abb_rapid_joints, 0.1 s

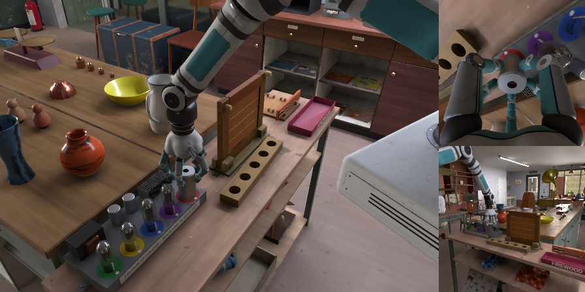R joints -31 57 86 0 37 4, 571 305 118, 0 0 -100, 89 45 0, 54, tips 0 -35 145, 33 -10 145, 22 28 146, -21 28 145, -33 -10 145. Torso joints 801. Base. Camera -105 638 746, 68 -45 -58, -55 -83 0
MoveAbsJ [-30.8,56.8,86.0,0.0,37.2,4.1], vmax, fine, tool0;
g_MoveTo 53.8;
Set_thumb [0.0,-34.9,145.0];
Set_index [33.0,-10.5,145.4];
Set_middle [21.7,27.8,145.7];
Set_ring [-20.8,27.7,145.0];
Set_little [-32.8,-10.5,145.3];
Set_torso [801.4];
Set_base [0.0,0.0,0.0];

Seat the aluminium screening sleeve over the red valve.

MoveAbsJ [-30.8,56.2,86.7,-0.1,36.9,4.2], vmax, fine, tool0;
g_MoveTo 63.3;
Set_thumb [0.0,-40.3,146.1];
Set_index [38.0,-12.2,145.7];
Set_middle [23.9,32.7,145.8];
Set_ring [-22.8,31.7,146.0];
Set_little [-38.5,-12.1,146.3];
Set_base [-0.1,-0.1,0.0];
